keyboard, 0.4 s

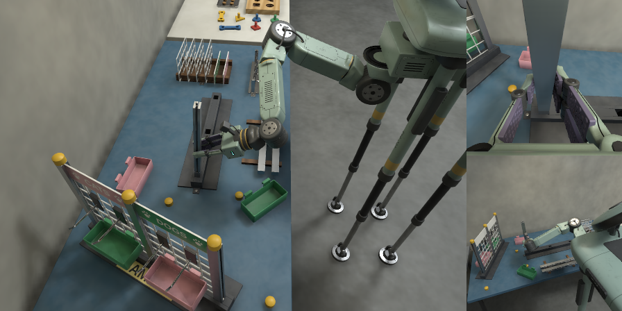R -106 749 687, -90 42 14, 12 -7 99, 26. Base. Camera 931, 0 75 66, 100 0 0

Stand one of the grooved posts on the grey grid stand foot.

> a1 f5 w1 x26
